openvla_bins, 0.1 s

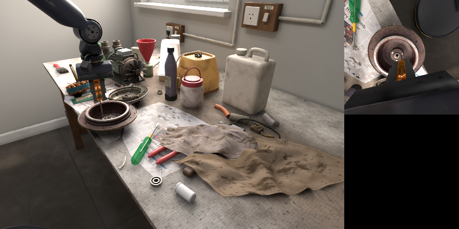R -257 -62 786, 0 87 49, -93 18 -31, 19. Base. Camera 461, 0 -87 -49

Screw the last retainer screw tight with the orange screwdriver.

128 128 128 128 88 104 0 128 128 128
